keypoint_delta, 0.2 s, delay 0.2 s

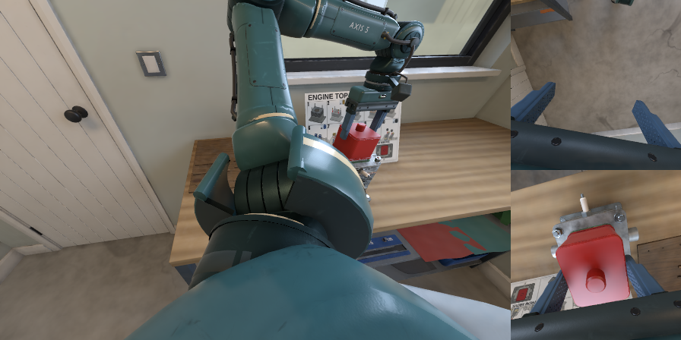R 290 230 436, 0 100 0, -99 -1 -17, 75. L -459 230 -36, 0 100 0, -22 0 -98, 110. Base. Head -77 40. Camera 454, 0 64 77, 100 0 0

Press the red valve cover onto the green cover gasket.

R500504499490500498510500502 L500500500 B500500500 E501500
